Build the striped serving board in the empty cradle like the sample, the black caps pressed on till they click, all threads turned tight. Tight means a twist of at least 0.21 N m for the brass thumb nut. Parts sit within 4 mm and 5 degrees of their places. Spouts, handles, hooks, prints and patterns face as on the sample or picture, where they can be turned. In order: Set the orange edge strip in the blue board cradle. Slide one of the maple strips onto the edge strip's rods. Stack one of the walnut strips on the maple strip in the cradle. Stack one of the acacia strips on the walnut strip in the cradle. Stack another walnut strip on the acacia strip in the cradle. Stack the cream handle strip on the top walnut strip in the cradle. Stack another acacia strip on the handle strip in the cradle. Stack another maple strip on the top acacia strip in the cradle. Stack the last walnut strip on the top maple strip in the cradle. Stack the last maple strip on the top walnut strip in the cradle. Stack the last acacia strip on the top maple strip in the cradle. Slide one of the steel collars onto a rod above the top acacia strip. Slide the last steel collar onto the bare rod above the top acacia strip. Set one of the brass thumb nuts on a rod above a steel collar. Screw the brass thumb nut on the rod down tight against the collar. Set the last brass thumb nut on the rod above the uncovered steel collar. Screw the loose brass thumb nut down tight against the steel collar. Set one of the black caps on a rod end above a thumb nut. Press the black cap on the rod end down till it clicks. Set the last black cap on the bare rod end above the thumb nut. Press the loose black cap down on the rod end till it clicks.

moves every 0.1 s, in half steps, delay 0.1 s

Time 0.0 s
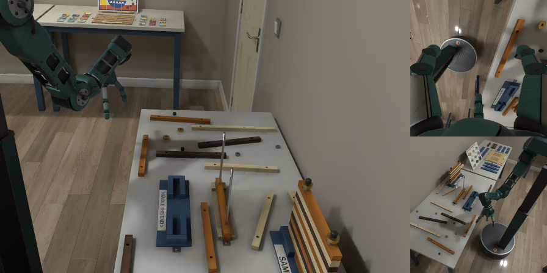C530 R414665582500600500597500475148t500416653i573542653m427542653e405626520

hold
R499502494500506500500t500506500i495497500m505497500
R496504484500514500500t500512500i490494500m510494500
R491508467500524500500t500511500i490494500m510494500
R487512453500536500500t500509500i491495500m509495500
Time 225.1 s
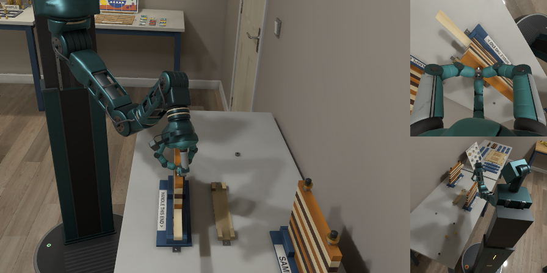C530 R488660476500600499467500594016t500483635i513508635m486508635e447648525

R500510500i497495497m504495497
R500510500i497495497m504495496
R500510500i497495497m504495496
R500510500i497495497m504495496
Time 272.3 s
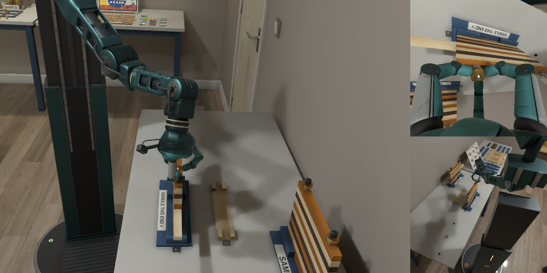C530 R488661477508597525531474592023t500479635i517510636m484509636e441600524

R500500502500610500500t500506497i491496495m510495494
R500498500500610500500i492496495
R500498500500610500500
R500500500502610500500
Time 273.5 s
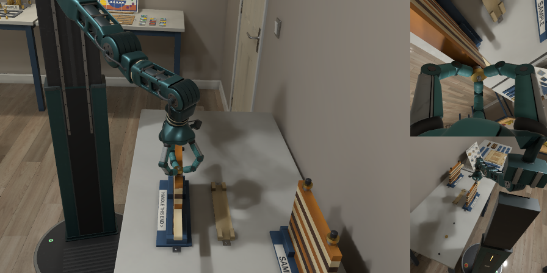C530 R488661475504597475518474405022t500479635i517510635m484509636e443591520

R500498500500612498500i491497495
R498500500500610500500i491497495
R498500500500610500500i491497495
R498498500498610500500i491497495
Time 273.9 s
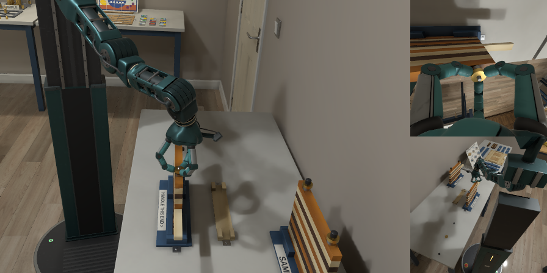C530 R488661475484597480442474423022t500479635i517510635m484509636e441596521

R498498500498612500500i491497495
R500500500500610500500i491497495
R500500500500610500500i491498495m510495493
R498498502498610500500i491498495m510495493
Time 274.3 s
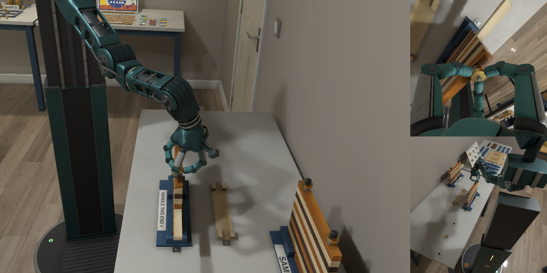C530 R487661476474597496405474482022t500479635i517510635m484509636e440600522

R500498502498594500500i491498495m510495493
R502500500500570500500i490498495m510495493
R500500500500542500500i490498495m510495493
Ri491498495m510495493
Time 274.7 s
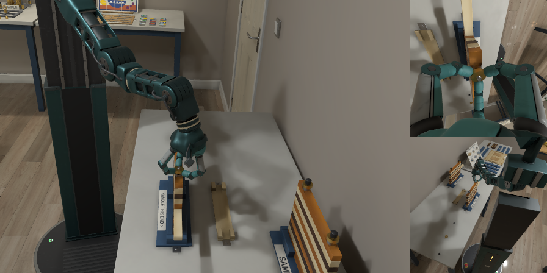C530 R488661476478597513416474548022t500479635i517510635m484509636e439602524

Ri490498495m510495493
Ri490498495m510495493
Ri491498496m509496494
Rt500502499i496499499m505498498
R500498502t500499500i499500500m500500501
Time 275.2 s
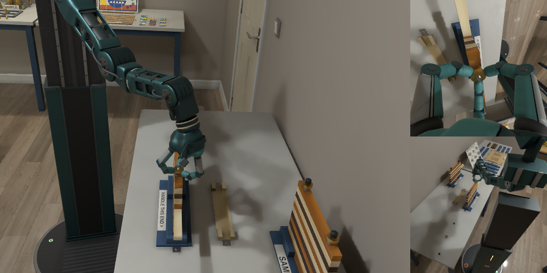C530 R487661476479597514419474553022t500479635i517510636m484509636e439602524

R500498502500482500500i501500500m499500500
R500500500500460500500t500499499i501501499m499501499
R498500500500432502500t500498499i502501499m498501499
R498500500500406502500t500497500i503502499m497502499
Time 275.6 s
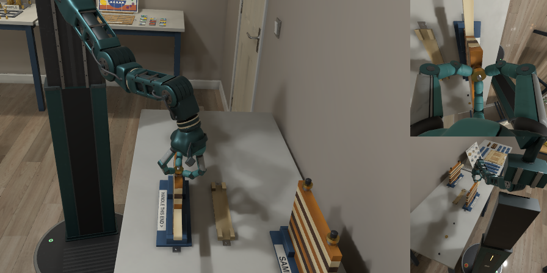C530 R487661476476597509410474535026t500478635i519511636m483510636e439602524

R500500500502394500500i502501500
R500500498502390498500m497502500
R500500498500390498500t500500501i501501501
R500500498500390500500t500500501
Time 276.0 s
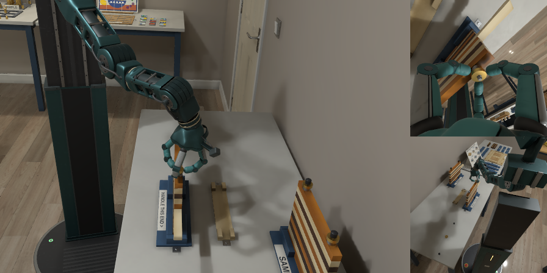C530 R487661476476597489413474459032t500475635i521512636m479512636e440600523

R500500498500390500500
R502500498502390500500
R502498498502392500500
R500498500500392500500
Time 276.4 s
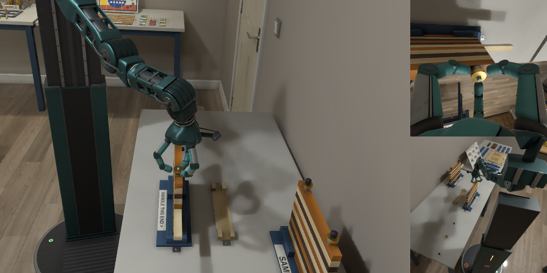C530 R488661475492597475472474407033t500475636i522512636m479512636e442594520

R500500502500390500500
R502500502500390500500
R502498502500390500500
R502498502500390500500
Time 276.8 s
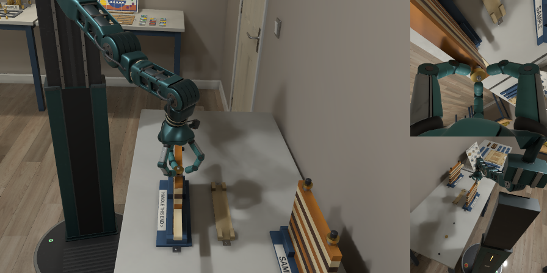C530 R488661475513597478550474417033t500475636i522512636m479512636e444590519

R502500502500390500500
R500500502500390500500
R500500502500390500500
R500500502500390500500
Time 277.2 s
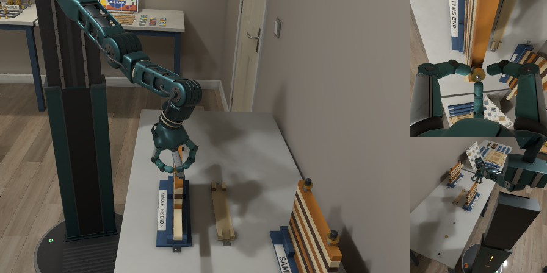C530 R489661476526596498596474492033t500475636i522512636m479512636e444592521

R500500502500390500500
R500500502500390500500
R500502502500390500500
R500500502500390500500
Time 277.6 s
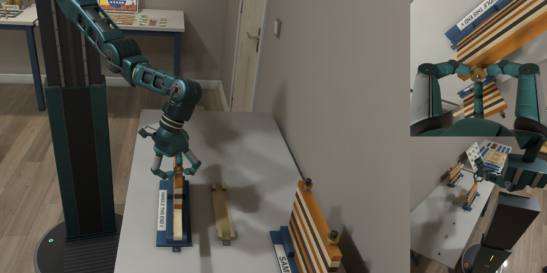C530 R489661476519596519570473566033t500475636i522512636m479512636e443596523

R498500502500390500500
R498500502500390500500
R498500500500390498500
R498500500500392498500
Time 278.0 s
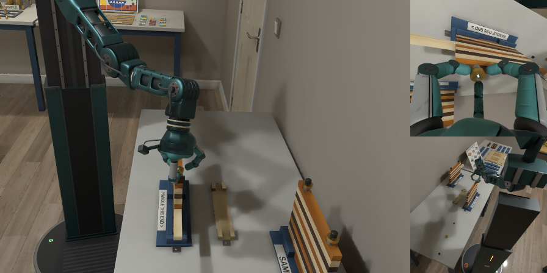C530 R488661477501596527507473596033t500475636i522512636m479512636e442599524

R498500498498408500500
R498500498498430500500
R500500500500458498500
hold
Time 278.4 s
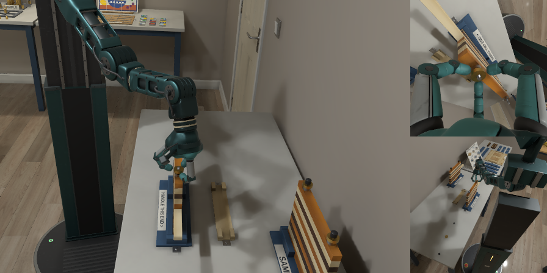C530 R488661477486597522450474582033t500475636i522512636m479512636e440602525

R498500500500498500500
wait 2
R500500500
Rt500504500i497498500m503498500
Rt500505500i496498500m504498500
Rt500505500i496498500
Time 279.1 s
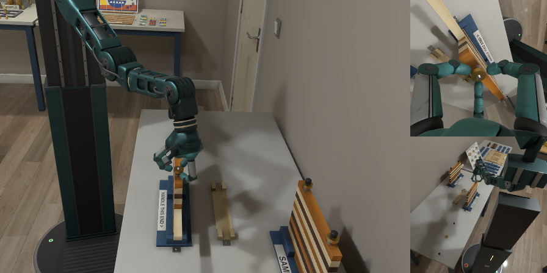C530 R488661477486597521447474581032t500476636i521512636m479512636e440602525

Rt500499500i496497500m504498500
Ri498499500m504498501
Rt500500499m501500500
Rt500504498i495497497m504498497
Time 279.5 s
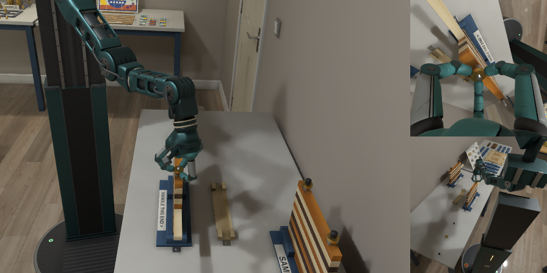C530 R488661477486597521447474581025t500477636i518510637m483510637e440602525

Rt500507497i491495494m507496494
R500500500500506500500t500508496i490494493m509495493
R500500500500528500500m509495494
R498500500502554500500
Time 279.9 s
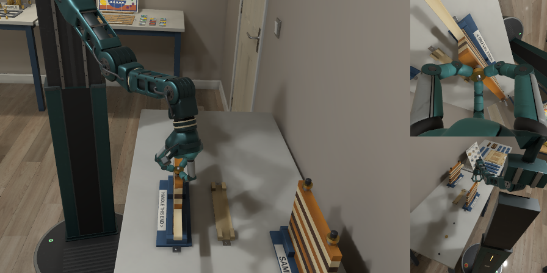C530 R488661477487597522451474583022t500480635i517510636m484509635e440602525

R498498500502582500500
R500498500500602502500
R502500502500610502500
R502500502500610500500
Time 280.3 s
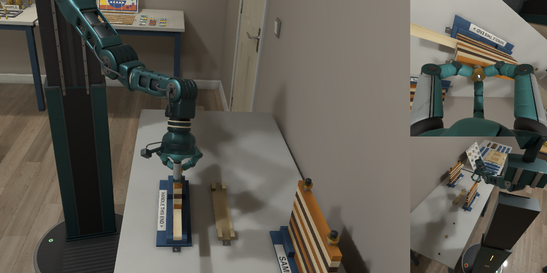C530 R488661477503596526512473596022t500480635i517510636m484509635e441601525

R500498502500610500500
R500498502500610502500
R500500502500610502500
R502500502500610500500
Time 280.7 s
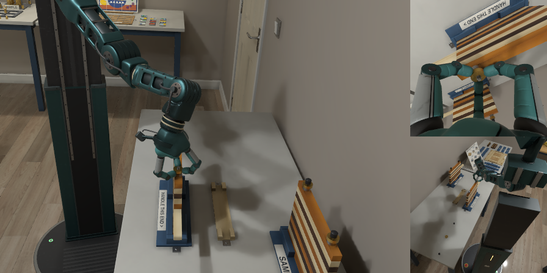C530 R489661476521597515579474555022t500480635i516509636m484509635e443597523

R500498502500610500500
R500498502500610500500
R500498502500610500500
R500498502500610500500
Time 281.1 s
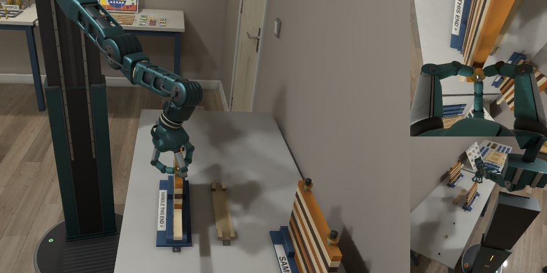C530 R489661475525597494594474478022t500480635i516509636m484509636e444592521

R498500500500610500500
R500498500500610500500
R500498500500610500500
R500500500500612498500
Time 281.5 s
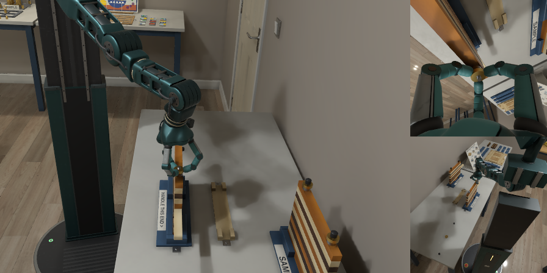C530 R489661475512597477547474415022t500480635i516509636m484509636e445589519

R500500500500612498500i490496494m509496495
R498498500500610500500i490496494m509496495
R498500500500610500500i490496493m509496495
R500500500498610500500i490496493m509496495
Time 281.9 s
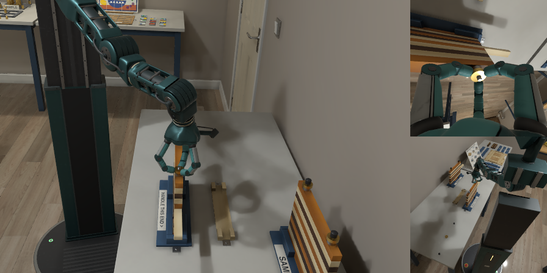C530 R488662475491597476468474409022t500480635i516509636m484509636e442593520

R500500500498610500500i490496493m508496495
R500498500500610500500i490496494m509496495
R498498498500610500500i490496494m509496495
R498500498498610500500i490496494m509496495
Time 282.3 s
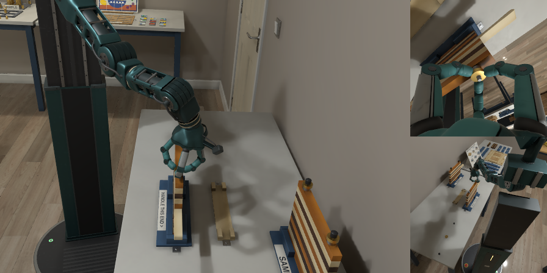C530 R487661476475597491411474463022t500480635i516509636m484509636e440598522

R500500500498610500500i490496494m509496495
R500498500498602500500i490496494m509496495
R500500500500582500500i490496493m509496494
R502500498500556500500i490496493m509496494
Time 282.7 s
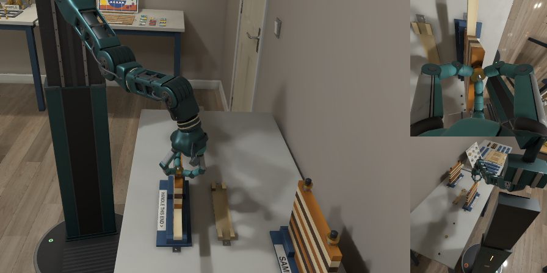C530 R487662476477597512413474543022t500480635i516509636m484509636e439602524

R500498498500528500500i490496493m509496494
Ri490496494m509496495
Ri490497494m509496495
Ri490497494m509496495
Rt500504498i493498496m506498497
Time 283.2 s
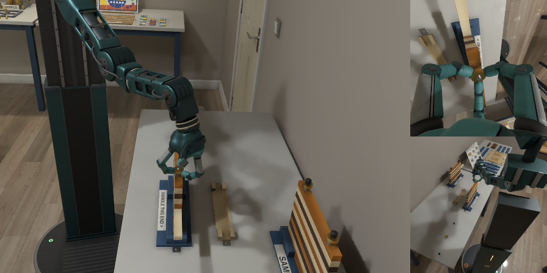C530 R487662477479597515420474554022t500480635i516509636m484509636e439602524

Rt500501499i498499499m502499499
R500500498500492502500t500499500i501500500m499500500
R500500498500470502500t500498500
R500500500500444500500t500498500i501501500m499501500
R498500500500418500500t500497499i502501499m498501499
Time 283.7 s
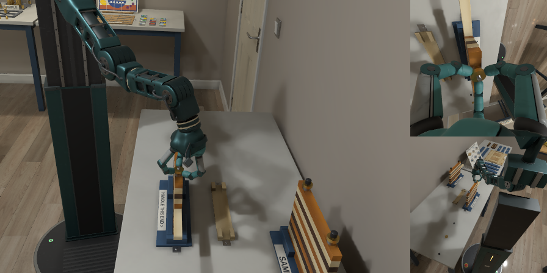C530 R487661476476597511413474541026t500478636i518510637m482510637e439602524

R498500500502398500500t500497500i503502499m497502499
R500500500502390500500
R500500500500390500500i502501500m498501500
R500500500500390500500
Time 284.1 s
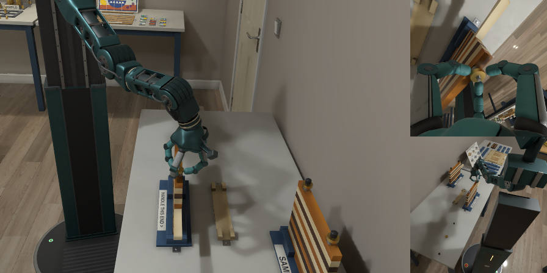C530 R487662476475596491409474469032t500475635i521512636m479512636e439600523

R502500498502390500500t500500501i501501501
R500500498502390500500
R500498500500390500500
R500500500500390500500
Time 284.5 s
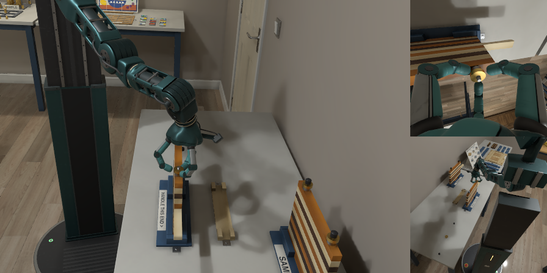C530 R488662475490597476463474411033t500475636i522512636m479512636e441595521

R502500500500392500500
R502500502500390500500
R502498502500390500500
R502500502502390500500
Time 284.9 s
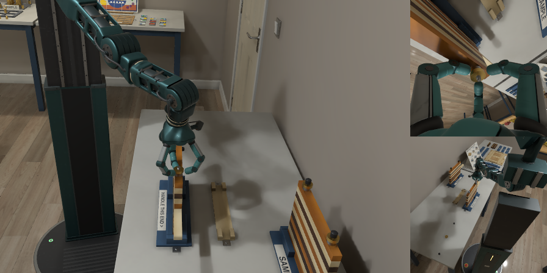C530 R488662475511596476541474413033t500475637i522513636m479512636e443591520

R502500502500390500500m499500501
R500498502500390500500
R500500502500390502500
R502498502500390500500
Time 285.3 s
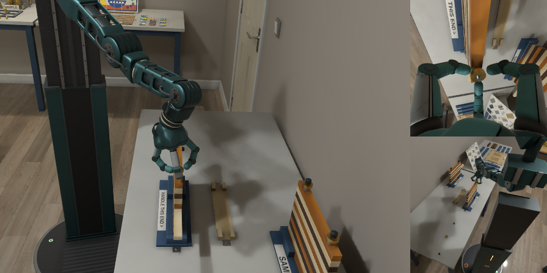C530 R489661475525597493592474472034t500475637i522513636m478513637e444590520

R500500502500390500500
R498502502500390500500
R500500502500390500500
R500500502500390500500
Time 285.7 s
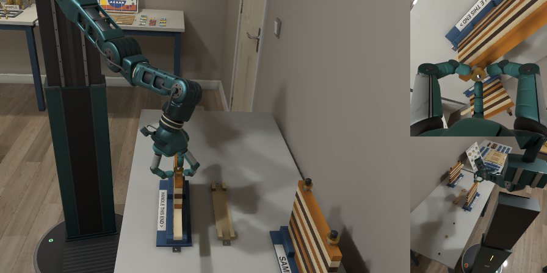C530 R489661476522596514582474550034t500475637i522513636m478513637e444594522

R500500502500390500500
R498500502500390500500
R498500500500392498500
R498502500500390498500
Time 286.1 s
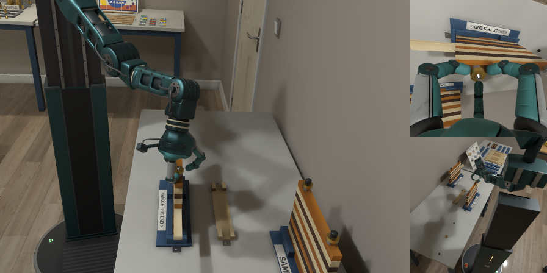C530 R489661477504596526518474595034t500475637i522513636m478513637e442599524

R498500500500398500500
R498500498498418500500
R498500498500444498500
R498500500500472500500
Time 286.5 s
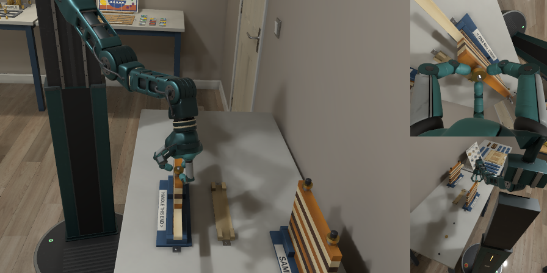C530 R488662477487597523453474584034t500475637i522513636m478513637e440602525

R500498498500492500500
hold
hold
Rt500504500i497498500m504498500
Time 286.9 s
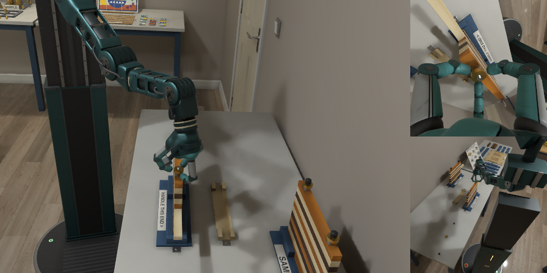C530 R488661476485597522447474580034t500475637i522513636m478513637e440602525

Rt500505500i496498500m505497500
Rt500505500i496497500
Rt500504500i496497500m505497500
Rt500499500i499500500m501499500
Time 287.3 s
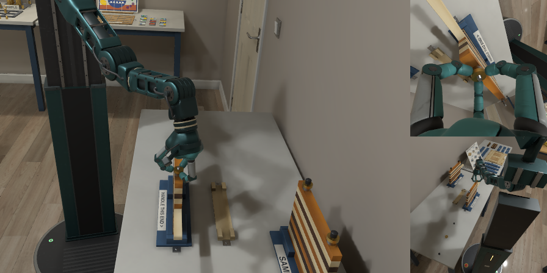C530 R488661476486597522447474581025t500479637i518511637m482510637e440602525

Rt500501498i496498497m505497497
Rt500505496i492495494m508495493
hold
R500500500500506500500t500504497i494496496m507496495
R500500500500528500500t500503498m506496496
R498500502500554500500
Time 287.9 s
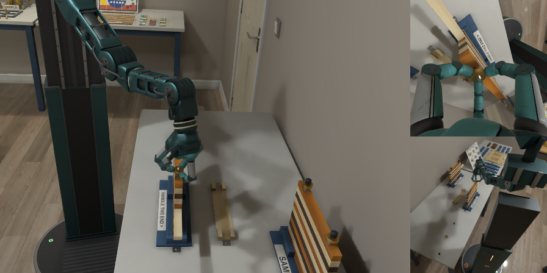C530 R488662477486596522448474582023t500480635i517510636m484509636e440602525

R500500502500582500500
R500500502500602500500
R500500502500608500500t500504498i493496496m507496495
R500500502500610502500t500505498m508495495
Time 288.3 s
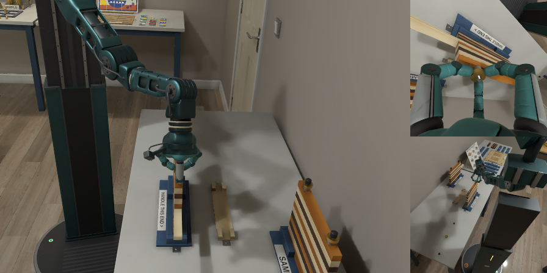C530 R488662477501596526501474596023t500479635i517510636m484509636e441601525

R500500500500610502500t500506497i491495495m509494494
R502498500500610500500m509494494
R502498500500610500500m509494494
R502500500500610500500m509494494
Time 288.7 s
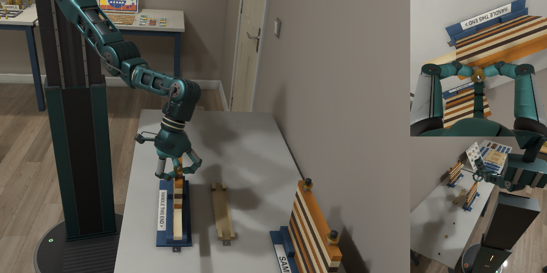C530 R489662476520597517573474563022t500480635i517510635m484509636e443597523

R500500500500610500500
R500498500500610500500
R500498498500610500500
R500500498500610500500
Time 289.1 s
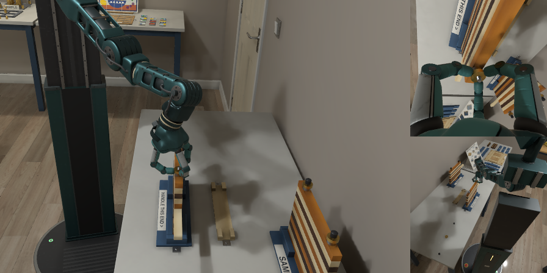C530 R489662476526596496596474488022t500480635i517510636m484509636e444592521

R498500498500610500500
R498498498502610500500
R498498498502610500500
R500500498500612500500
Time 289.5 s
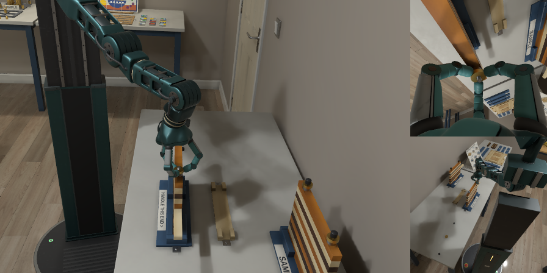C530 R489662475515597479555474421022t500480635i517510636m484509636e444589520

R500500498500610500500
R498498498500610500500
R498500498500610500500i492494494m509493493
R498500500500610500500
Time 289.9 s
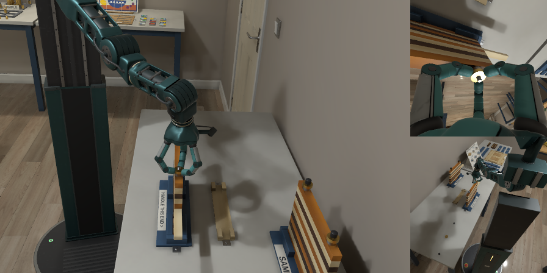C530 R488662475494597475478474406022t500480635i517510636m484509636e442593520

R498500500498612500500i492494494m509493493
R498500500498610500500i492494494m509493493
R498498500500610500500t500505498i492494495m509493494
R498500500500610500500i492494495m509493494
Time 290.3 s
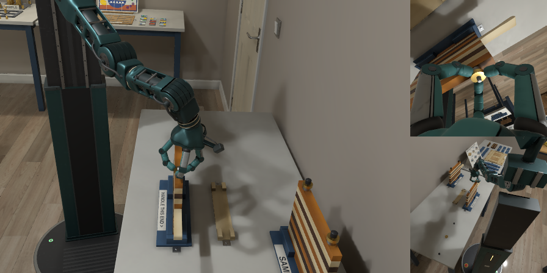C530 R487662475476596490411474463022t500480635i517510635m484509636e440599522

R498500502500610500500i492494494m509493493
R500498502498602500500i493494495m509493494
R500500502500582500500t500503499i495496497m506495496
R500500502500558500500i495496497m506495496
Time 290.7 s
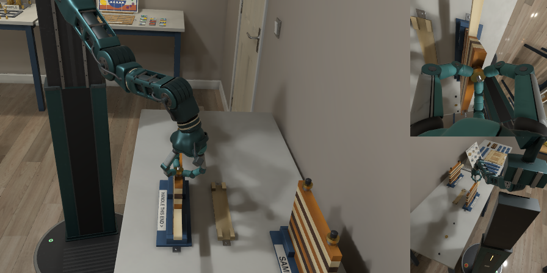C530 R487662476475596508408474530022t500480635i517510635m484509636e439602524

R500500502500528500500i495496496m506494495
R500500500500508500500t500504498i494495496m507494495
R500500500i493494495m508493494
Rt500505497i492494494m509493493
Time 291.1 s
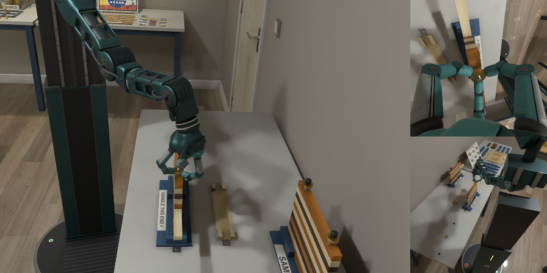C530 R487662476479597515419474553023t500480636i517510636m484509636e439602524

Rt500504498i494496496m506495495
Rt500501499i499499499m501499499
R500498500500492500500t500499500i501500500m499500500
R500500502500470500500t500498500i501501500m499501500
R500500502500444500500t500498500i502501500m498501500
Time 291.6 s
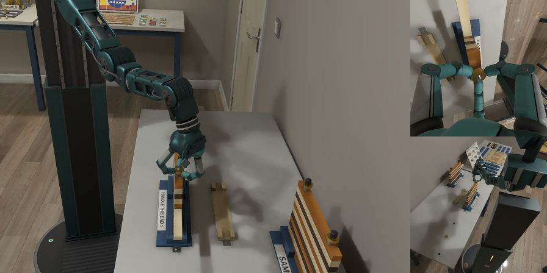C530 R487662476478597513417474549025t500479636i518510636m483510636e439602524

R498500500500416502500t500497500i502501500m498501500
R498500500500398500500t500497500i503501500m497502500
R500500500500390500500m497502500
R500500498500386500500
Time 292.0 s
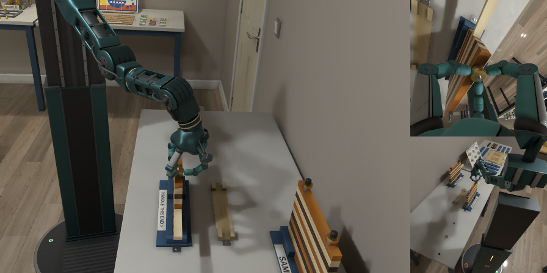C530 R487662476474596497404474487031t500475636i520512636m480512636e439601523

R500500498500386500500t500500501
R500498498502388500500
R500500498502388500500
R502498498500386500500
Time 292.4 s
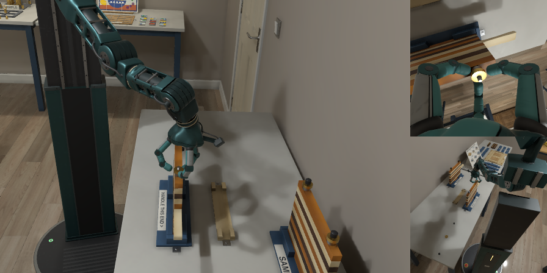C530 R488662475485596478448474419033t500475636i521512636m478513636e441597521

R502500500500388500500
R502498500500388500500
R500500500500388500500
R500500502502388500500
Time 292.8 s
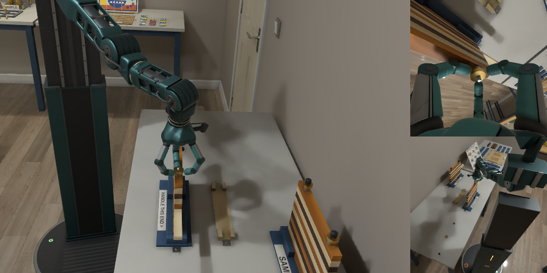C530 R488662475507596474528473408033t500475637i521512636m478513636e443591520

R502500502502388500500
R502498502500388500500
R502500504500386500500
R500500504500386500500
